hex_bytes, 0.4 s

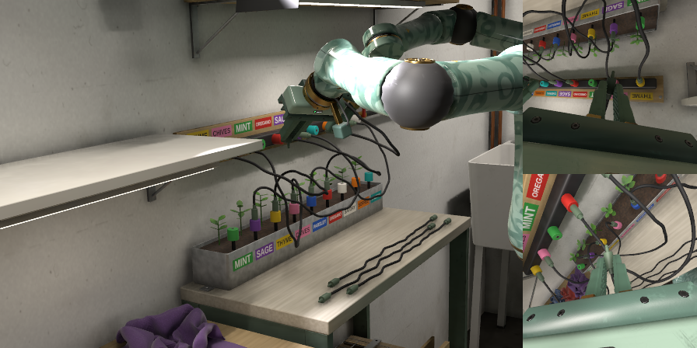R 154 198 1494, -50 85 16, 82 41 39, 12. L 48 179 1304, -41 62 67, -89 -12 -44, 12. Base. Camera 1362, -1 20 98, 100 4 0

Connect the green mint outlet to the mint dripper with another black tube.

86E6319EF99E760647FFF8768C3AF57A86B26C3FFF800800800
